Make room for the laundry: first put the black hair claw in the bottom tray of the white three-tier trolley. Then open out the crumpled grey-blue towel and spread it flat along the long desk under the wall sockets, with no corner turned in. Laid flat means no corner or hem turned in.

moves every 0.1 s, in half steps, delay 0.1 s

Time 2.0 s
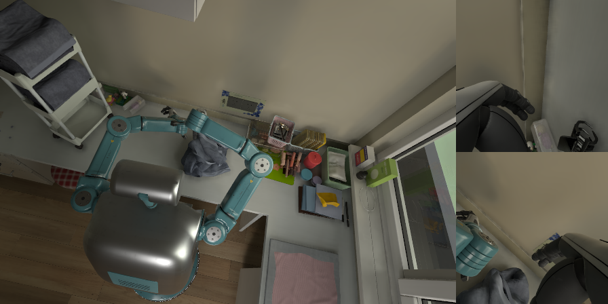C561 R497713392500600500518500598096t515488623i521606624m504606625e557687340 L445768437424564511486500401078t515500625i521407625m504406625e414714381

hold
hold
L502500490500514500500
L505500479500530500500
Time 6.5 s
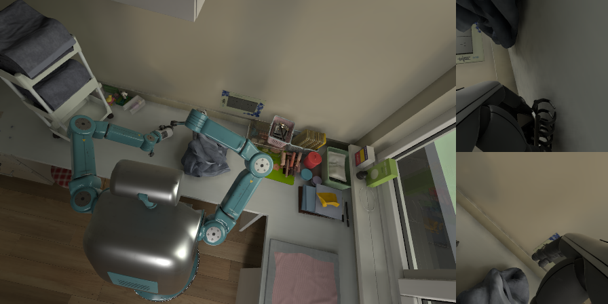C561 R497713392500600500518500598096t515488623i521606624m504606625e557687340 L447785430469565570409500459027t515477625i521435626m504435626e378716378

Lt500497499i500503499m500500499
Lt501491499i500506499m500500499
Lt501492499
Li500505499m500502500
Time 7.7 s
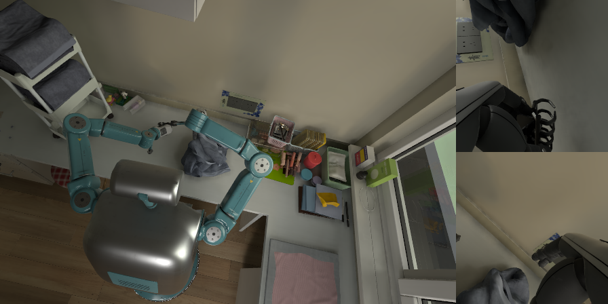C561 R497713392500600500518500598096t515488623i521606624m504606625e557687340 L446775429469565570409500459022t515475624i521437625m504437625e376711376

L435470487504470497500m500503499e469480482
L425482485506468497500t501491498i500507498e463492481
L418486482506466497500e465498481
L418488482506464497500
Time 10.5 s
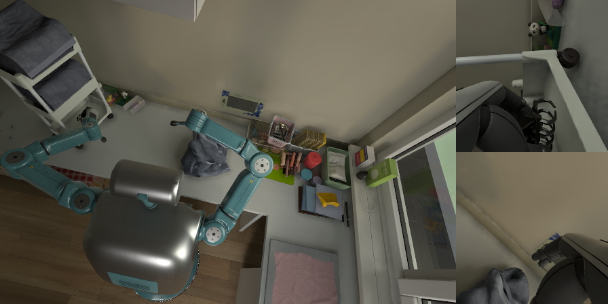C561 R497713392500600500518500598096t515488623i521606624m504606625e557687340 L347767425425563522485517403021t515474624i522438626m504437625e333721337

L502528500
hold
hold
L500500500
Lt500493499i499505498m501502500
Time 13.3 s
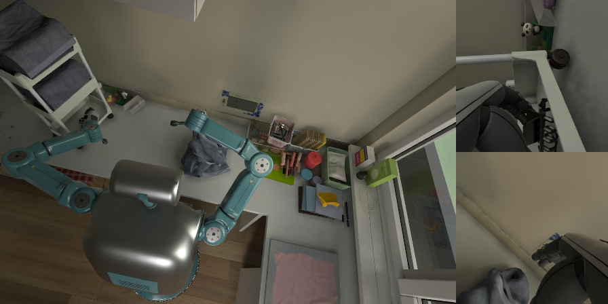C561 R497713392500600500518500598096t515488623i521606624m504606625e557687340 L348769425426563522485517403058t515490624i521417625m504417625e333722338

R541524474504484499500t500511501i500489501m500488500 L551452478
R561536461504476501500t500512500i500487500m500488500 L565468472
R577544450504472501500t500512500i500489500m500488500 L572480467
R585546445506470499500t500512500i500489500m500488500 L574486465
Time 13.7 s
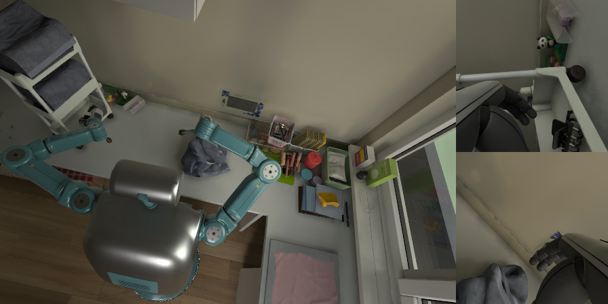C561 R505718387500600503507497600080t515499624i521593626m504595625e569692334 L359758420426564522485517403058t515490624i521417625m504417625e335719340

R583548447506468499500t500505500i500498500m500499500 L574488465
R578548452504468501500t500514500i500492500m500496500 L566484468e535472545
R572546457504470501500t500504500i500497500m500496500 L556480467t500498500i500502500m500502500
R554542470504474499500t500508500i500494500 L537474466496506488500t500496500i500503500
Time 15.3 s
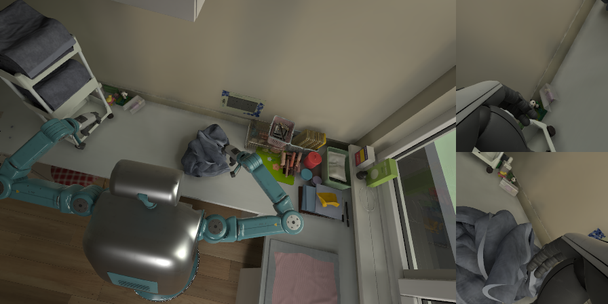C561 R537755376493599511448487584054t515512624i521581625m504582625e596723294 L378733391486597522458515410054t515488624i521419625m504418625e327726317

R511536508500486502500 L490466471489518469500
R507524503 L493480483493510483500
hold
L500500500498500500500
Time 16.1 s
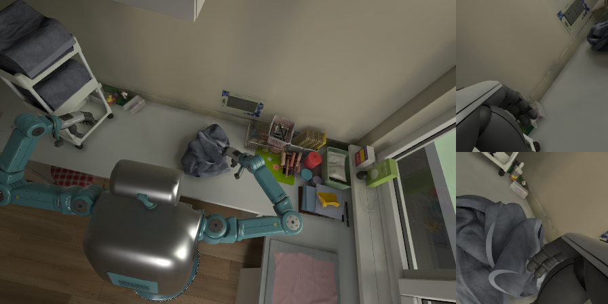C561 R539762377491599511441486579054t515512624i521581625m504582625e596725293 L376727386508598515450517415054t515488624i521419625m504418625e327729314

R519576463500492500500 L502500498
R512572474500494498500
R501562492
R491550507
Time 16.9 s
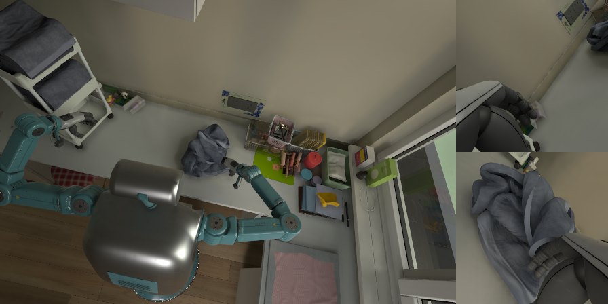C561 R539785375492599511436486576054t515512624i521581625m504582625e596729291 L377727385508598515450517415054t515488624i521419625m504418625e327729314

hold
hold
hold
hold
R500504500
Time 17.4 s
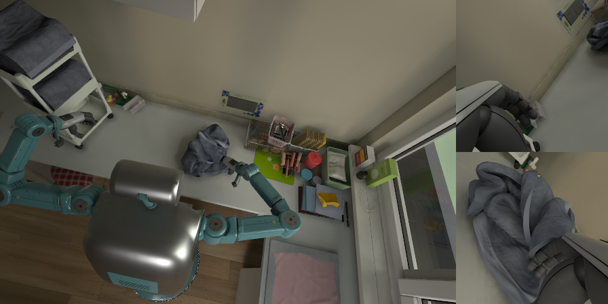C561 R538784376492599511436486576054t515512624i521581625m504582625e596728293 L376727385508598515450517415054t515488624i521419625m504418625e327730314

R500508500
R500510500
R500508500t500504500i500496500m500496500
Rt500505500i500495500m500495500
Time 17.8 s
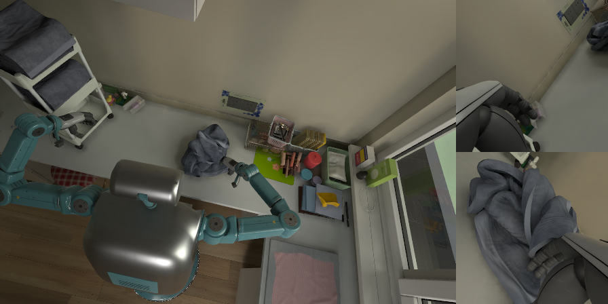C561 R538786376492599511436486576054t515512624i521581625m504581625e596729293 L377727385508598515450517415054t515488624i521419625m504418625e327730314

Ri500495500m500495500
Rt500505500i500495500m500495500
Ri500495500m500495500
Rt500504500i500495500m500495500
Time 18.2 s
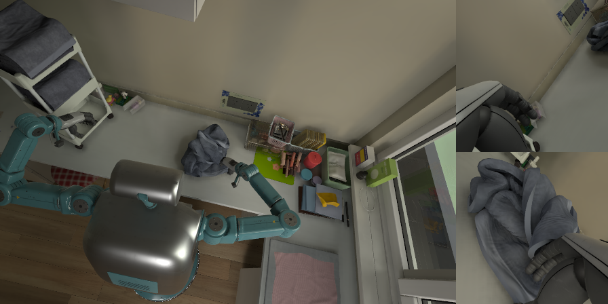C561 R539786376492599511436486576042t515517624i521574625m504575625e596729293 L376727385508598515450517415054t515488624i521419625m504418625e327730314

Rt500504500i500495500m500495500
R498502502t500505500i500495500m500495500
R498506502t500505500i500495500m500495500
R500508500t500505500i500495500m500495500
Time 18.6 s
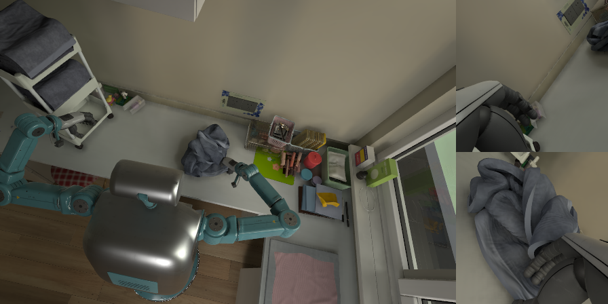C561 R538786376492599511436486576032t515521625i521568625m504568625e596729293 L376727385508598515450517415054t515488624i521419625m504418625e327730314

R500510500t500505500i500495500m500495500
Rt500506500i500495500m500495500
Rt500506500i500495500m500495500
R500508500t500506500i500495500m500495500
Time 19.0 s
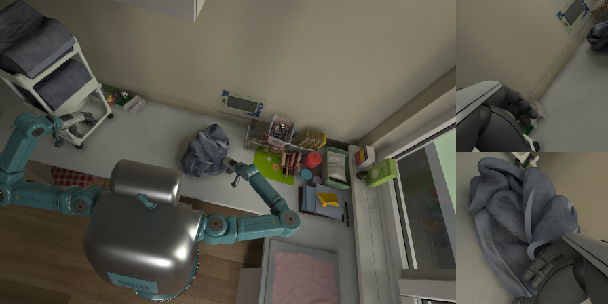C561 R538786376492599511436487576022t515525625i521562626m504562626e596729294 L376727385508598515450517415054t515488624i521419625m504418625e327729314

Rt500506500i500494500m500494500 L500500502
Rt500506500i500494500m500494500
Rt500507500i500494500m500494500
Rt500507499i500493499m500494499
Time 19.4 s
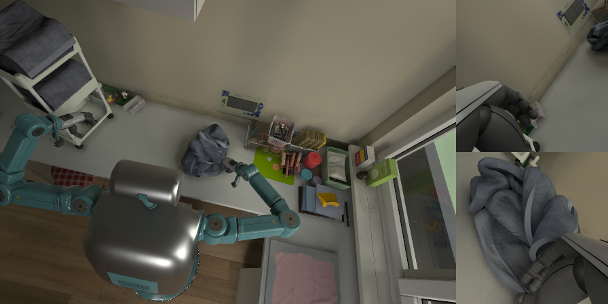C561 R538786376492599511436486576011t515530625i521556626m504556626e596729293 L376727385508598515450517415054t515488624i521419625m504418625e327729314

R500508500t500508499i500493499m500494499
R500508500t500507499i500493498m500494499
Rt501506500m500494500
R500510500t502509498i499494498m500497499
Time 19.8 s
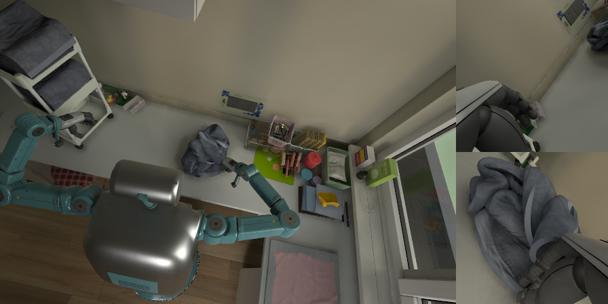C561 R538787376492599511436486576001t514535625i521550625m504551626e596729294 L376727385508598515450517415054t515488624i521419625m504418625e327729314

Rt503520493i498488495m500493496
Rt505531487i497482492m501489494
Rt505531486i498483491m501488494
R502508498
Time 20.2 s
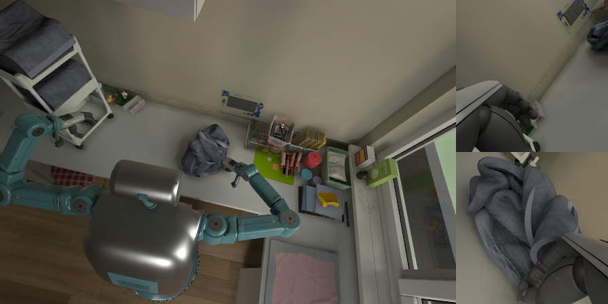C561 R538787376492599511436486576000t514537625i520543623m504551626e596729294 L376727385508598515450517415054t515488624i521419625m504418625e327729314

hold
hold
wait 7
R505472491
R505436481
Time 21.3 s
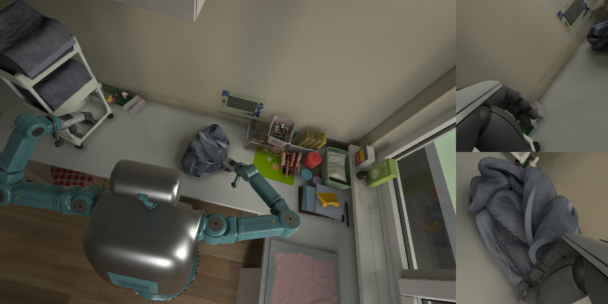C561 R538787376492599512436486575000t513538624i521542623m502551626e596729293 L376727385508598515450517415054t515488624i521419625m504418625e327729314

R505416477m503488494
R505414477
R501414482
R496414484t504530486
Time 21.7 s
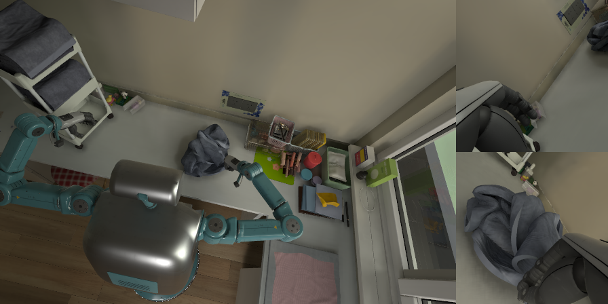C561 R539771372492599511436486576000t515538625i521543623m507551626e596725287 L376727385508598515450517415054t515488624i521419625m504418625e327729314

R484410490503502504500
R473408498507504505500
R464406503507506505500
R460404506507506507500
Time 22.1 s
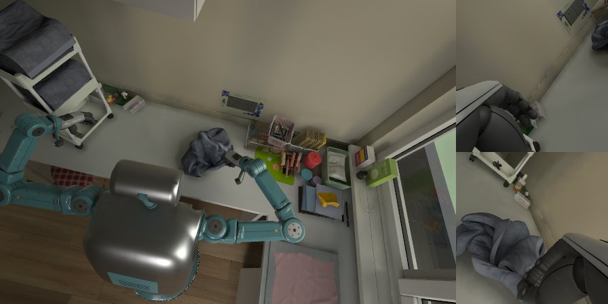C561 R536752369490599514438483576000t515538625i521543623m508551626e596722287 L376727385508598515450517415054t515488624i521419625m504418625e327729314

R458404506507506507500e497472537
R460404504509506507500e493466537
R460404506509506505500
R458408506507506505500
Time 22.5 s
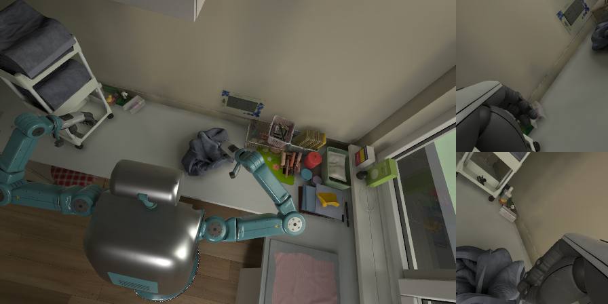C561 R527730371486597520442476578000t512540624i521543623m508549626e595717295 L376727385508599515450517415054t515488624i521419625m504418625e327729314

R458408506507506507500
R458406504509506507500i498487493m497492495
R458404506509506507500i498489493e474446542
R458406506509506507500t506526488i498490494
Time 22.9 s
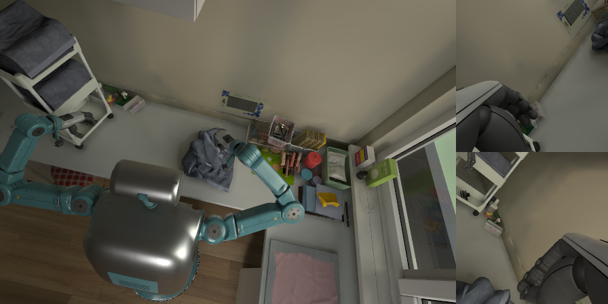C561 R518710372483595526447469579000t512540624i521543623m507549626e592708306 L376727385508598515450517415054t515488624i521419625m504418625e327730314

R456410507509506507500t507524490i499491495m499493495
R455418509509506505500t505515494i499496498m499496497
R447430514509506505500t504507498i500501500m499498499
R440446519507504507500t503500500i502503501m499500500
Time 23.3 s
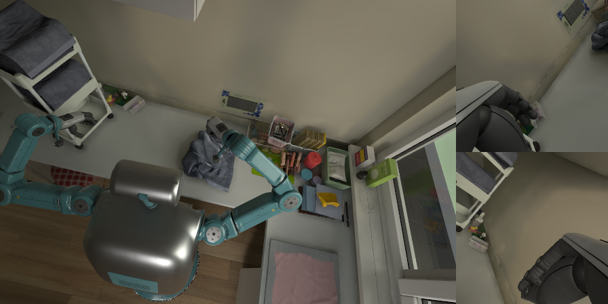C561 R509690374480592533452462579000t511542623i520546624m504550625e585696314 L376727385508598515450517415054t515488624i521419625m504418625e327730314

R433464524507502505500i501502501
R428480529507500503500e455466539
R418496535507498503500e455472539
R413508539507496505500t502502499e452480544
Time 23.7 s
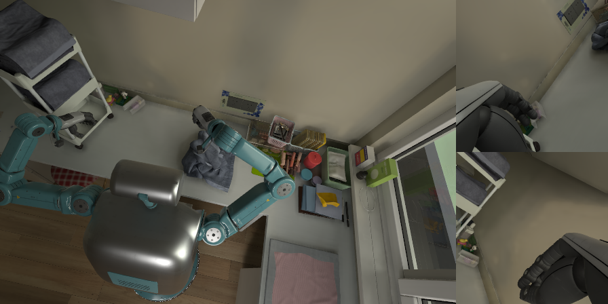C561 R494681379478590537455457578000t512540624i522549625m503551626e575688323 L376727385508599515450517415054t515488624i521419625m504418625e327730314

R409516542507496505500m501499499
R407520542507496505500
R407520540507496503500
R407520542507496503500m500499500
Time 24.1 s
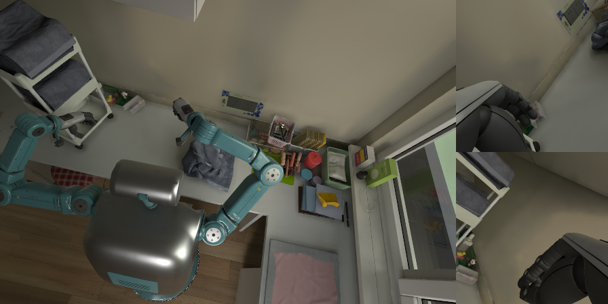C561 R474684387474588540454452575000t513540623i522549625m504550625e563684333 L376727385508599515450517415054t515488624i521419625m504418625e327729314

R407520542507496505500e431494541
R407520542507496505500
R407520540507498505500t502503500i500499499
R407522542507498505500
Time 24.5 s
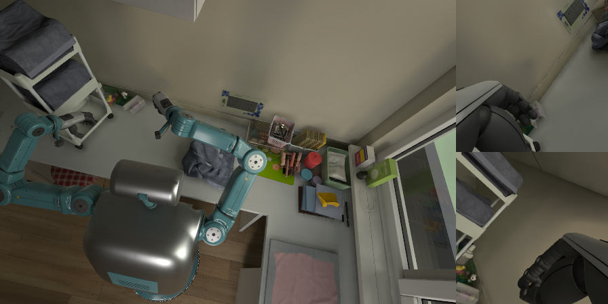C561 R454688396471585543454448572000t513540623i522549625m504550625e547683342 L376727385508599515450517415054t515488624i521419625m504418625e327729314

R407520542507496503500
R415518539507496503500e423510524
R447512524i499498500e451504511
hold
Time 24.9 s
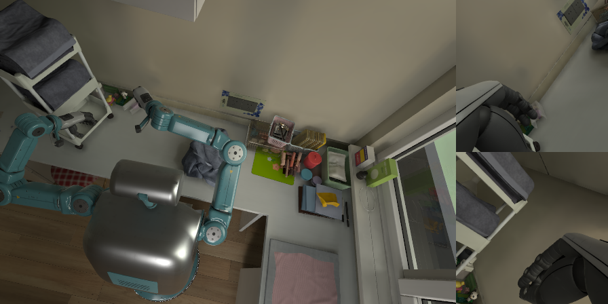C561 R434693405468583546453444568000t513541624i522550625m504550626e530685349 L376727385508599515450517415054t515488624i521419625m504418625e327729314

hold
hold
R540514486497496496500i499499499
R580530470493492493500t502493501i500508501m500509501
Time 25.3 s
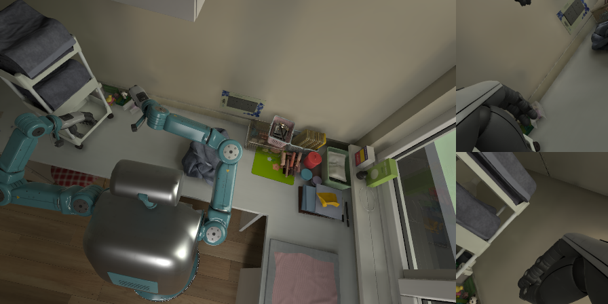C561 R432693406468582547453443568000t513541624i521549625m504550625e528685349 L376727385508598515450517415054t515488624i521419625m504418625e327729314

R602536464491492493500t502476502i502526503m500524502e602516481
R598538463491490493500t502465501i502535501m500532500e599518473
R595538461489490492500t500471499i499525499
R600538463489490492500i498517497m500514498
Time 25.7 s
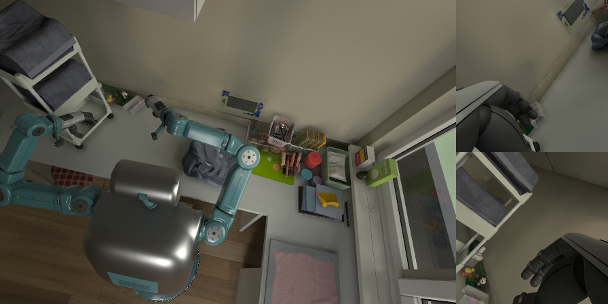C561 R450700399469586541447449567036t515521626i523572628m504572627e548689346 L376727385508598515450517415054t515488624i521419625m504418625e327729314

R600538463491490491500m500509499
R598538463490490489500t500498500
R598538463488490490500i500502500e575532446
R598536463489490492500e576532438
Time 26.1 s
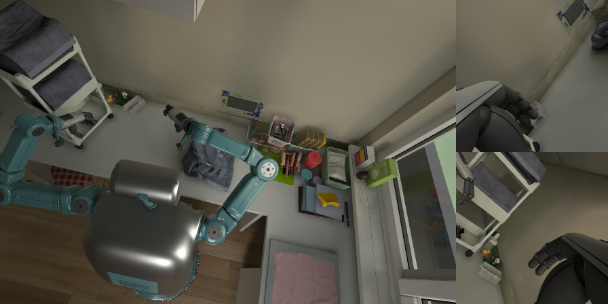C561 R472709391472590533439457567069t515504624i521588625m504588625e567697338 L376727385508598515450517415054t515488624i521419625m504418625e327730314

R598538463491492491500
R596538463491492491500
R594542464489490492500
R589544462489490492500
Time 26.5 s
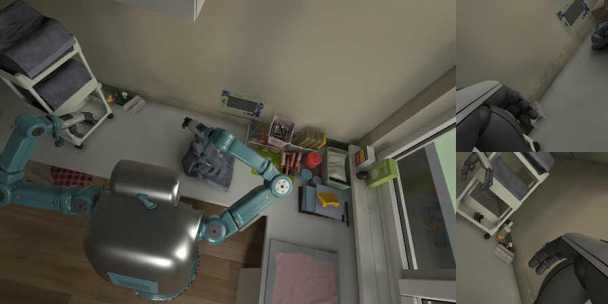C561 R493717383476594525432465565070t515504625i521589625m504589625e582705325 L376727385508598515450517415054t515488624i521419625m504418625e327729314

R583550459490488489500
R577556458493486491500
R570564455493482491500e529532427
R564570454495478491500
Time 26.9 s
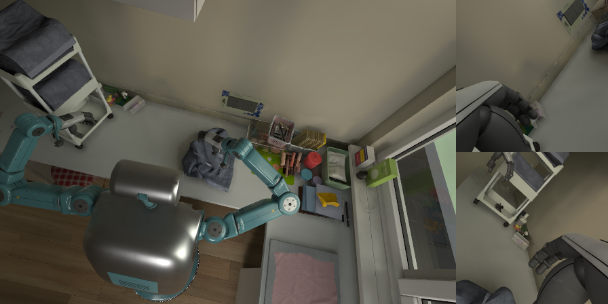C561 R511728374480597517425474561070t515504625i521589625m504589625e591714310 L376727385508598515450517415054t515488624i521419625m504418625e327729314

R557576451495476491500
R553580452495476491500
R551580450495476491500
R551580450495478491500
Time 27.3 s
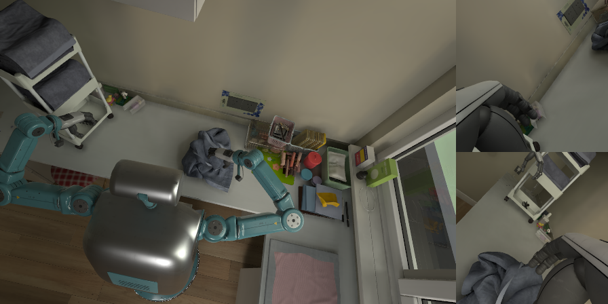C561 R525744364484598510414481548070t515504625i521589625m504589625e596721295 L376727385508598515450517415054t515488624i521419625m504418625e327729314

R549584452495478491500
R544586457495478491500
R530592471497484494500
R516598485
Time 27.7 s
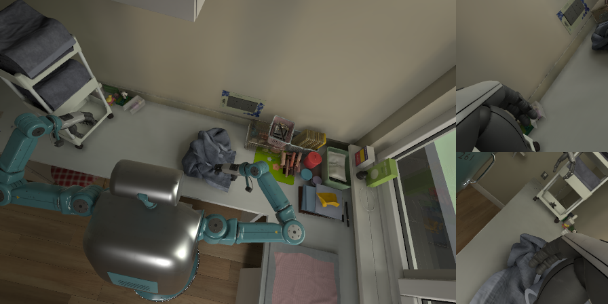C561 R535763353489599504407488533070t515504625i521589625m504589625e596724283 L376727385508598515450517415054t515488624i521419625m504418625e327729314

R505594493
R502578498
R500546500
hold
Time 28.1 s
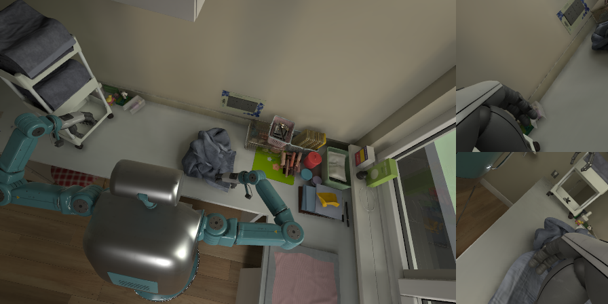C561 R537782351489599503405489531070t515504625i521589625m504589625e596726282 L376727385508598515450517415054t515488624i521419625m504418625e327729314

hold
hold
hold
hold
R500502500
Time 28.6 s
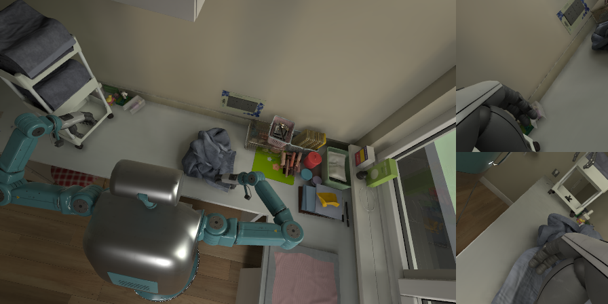C561 R537784351490599503405489531070t515504625i521589625m504589625e596727282 L376727385508598515450517415054t515488624i521419625m504418625e327729314

R500506500
R500508500
R498508500t500502500i500497500m500497500
Rt500504500i500494500m500495500
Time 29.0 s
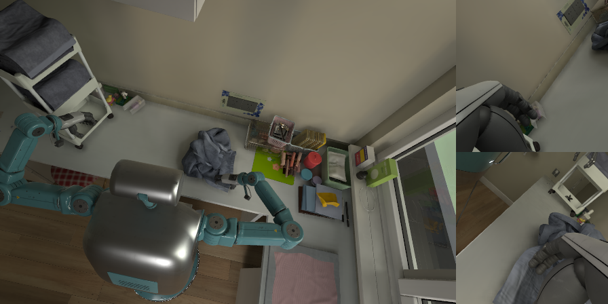C561 R537785351490599504405489531070t515504625i521589625m504589625e596727282 L376727385508598515450517415054t515488624i521419625m504418625e327729314

Rt500504500m500495500
R500500500t500504500i500495500m500495500
R500502500t500504500i500495500m500495500
R500504500t500504500i500495500m500495500
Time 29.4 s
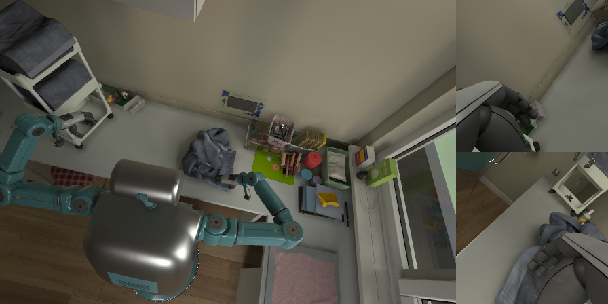C561 R537786351490599504405489531059t515509625i521583625m504583625e596727282 L376727385508598515450517415054t515488624i521419625m504418625e327729314

R500506500t500504500i500495500m500495500
R500508500t500504500i500495500m500495500
R498508500t500504500i500495500m500495500
Rt500504500i500495500m500495500
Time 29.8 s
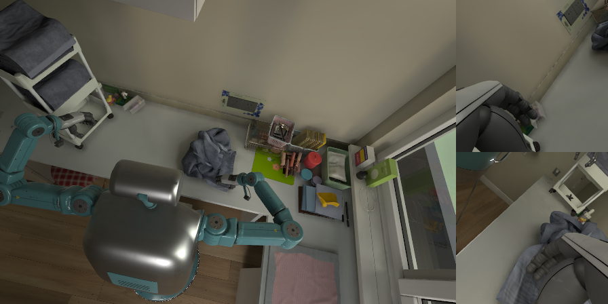C561 R537786351490599504405489531049t515512625i521576625m504576625e596727282 L376727385508598515450517415054t515488624i521419625m504418625e327729314

Rt500505500i500495500m500495500
Ri500495500m500495500
Rt500506500i500495500m500495500
R498506500i500495500m500495500
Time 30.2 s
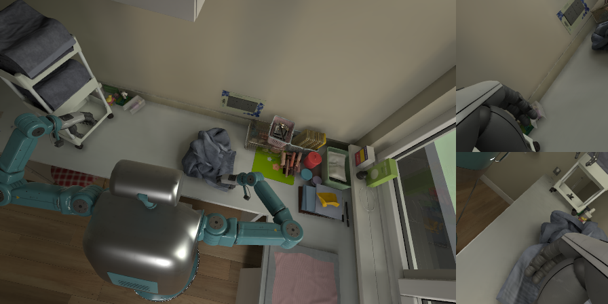C561 R537786351491599503405490531043t515512625i521570625m504570625e596727283 L376727385508598515450517415054t515488624i521419625m504418625e327729314

Rt500506500i500495500m500495500
Rt500506500i500495500m500495500
Rt500507500i500495500m500495500
Rt500507500i500495500m500495500
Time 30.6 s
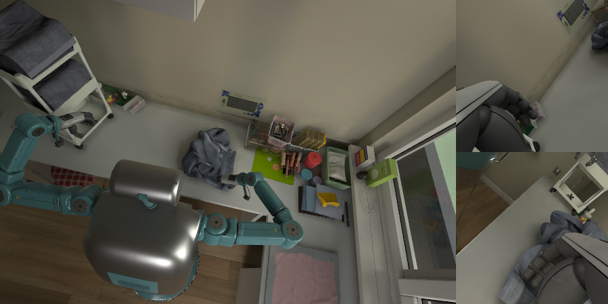C561 R537786351490599503405490531034t515515625i521564625m504564625e596727283 L376727385508598515450517415054t515488624i521419625m504418625e327729314

R500508500t500507500i500495500m500495500
Rt500508500i501495500m500495500
Rt500508500i501495500m500495500
Rt500509500i500494500m500495500
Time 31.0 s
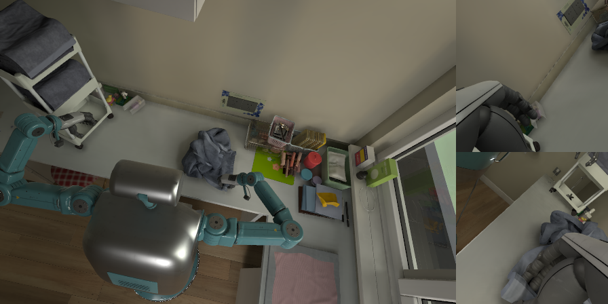C561 R537786351490599503405490531023t515520625i521558626m504558625e596727283 L376727385508598515450517415054t515488624i521419625m504418625e327729314

R498506500t500509500i500494500m500495500
Rt500509500i500494500m500494500
Rt500509499i500493499m500494500
R500508500t500510499m500494499
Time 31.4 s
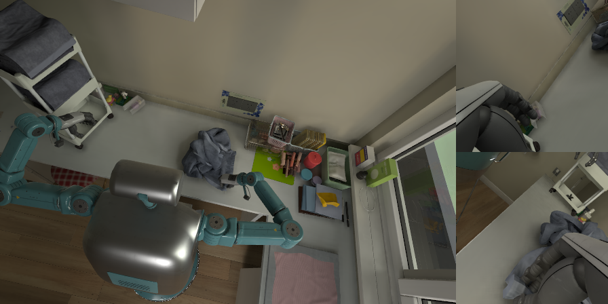C561 R537786351490599503405489531010t515527625i522553626m504552626e596727283 L376727385508598515450517415054t515488624i521419625m504418625e327729314

Rt500510499m500495499
Rt501515496i499491497m500496498
Rt503526491i498484493m501492496
Rt504535486i496478489m501488494
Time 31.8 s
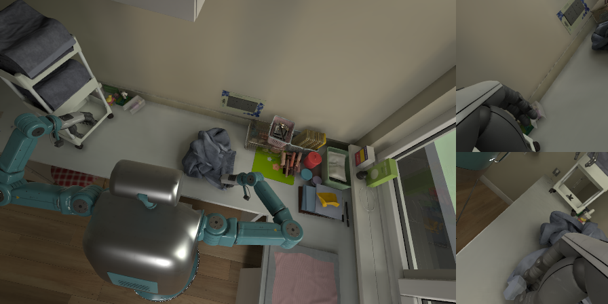C561 R537787351490599504405489531004t514530625i522550625m504549626e596727283 L376727385508598515450517415054t515488624i521419625m504418625e327729314

hold
R502506498
Rm497489494
Rt504531487
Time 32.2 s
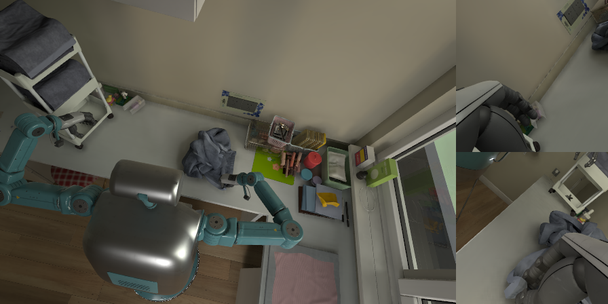C561 R537787352490599504406489531001t515533625i522549625m508549626e596727283 L376727385508598515450517415054t515488624i521419625m504418625e327729314

Rt504532487
hold
Rm501489494
hold
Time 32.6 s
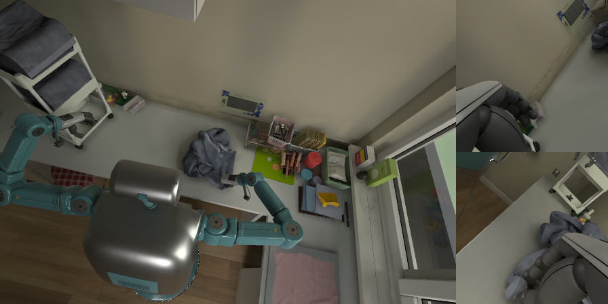C561 R537787351489599504405489531001t515533625i522549625m504549626e596727283 L376727385508598515450517415054t515488624i521419625m504418625e327729314

Rm500488494
hold
hold
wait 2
R506472511500508502500
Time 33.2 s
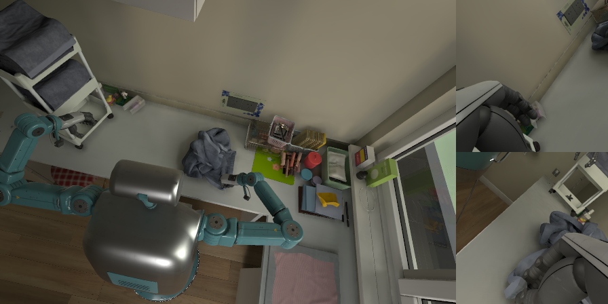C561 R537787351489599504405489531001t515533625i522549625m507548626e596727283 L376727385508598515450517415054t515488624i521419625m504418625e327729314

R511438523501516506500
R512420528501518508500
R512416528503518508500
R508416529503518508500
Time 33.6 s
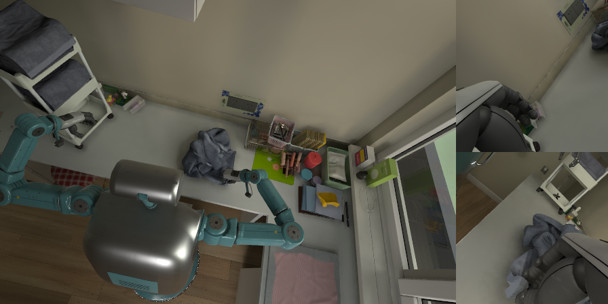C561 R538776355486599506409485539001t515533625i522549625m507548626e596726281 L376727385508598515450517415054t515488624i521419625m504418625e327729314

R504416526503518508500
R491414524503518508500
R479410519505516507500
R468406517505514505500
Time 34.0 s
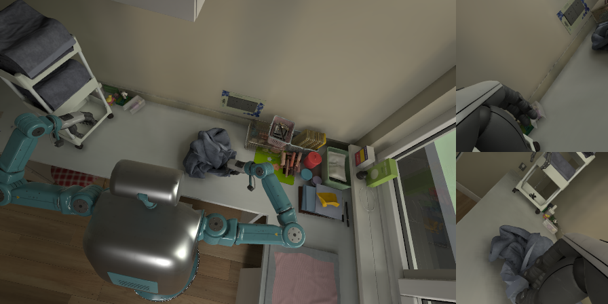C561 R539757361482598510416479550001t514533625i522549625m507549626e596724282 L376727385508598515450517415054t515488624i521419625m504418625e327729314

R462406516505514505500
R458406516507516507500
R458404514507516507500e498478541
R457404512505514505500e495472549
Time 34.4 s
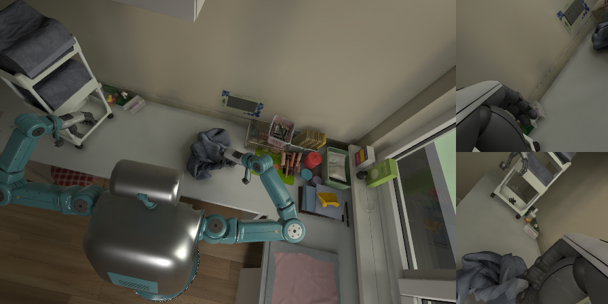C561 R531737365479596516423474558001t514533625i522549625m507549627e596722288 L376727385508599515450517415054t515488624i521419625m504418625e327729314

R458404514505514505500e492466554
R458406516505516507500
R458404514505516507500
R458404514505514507500
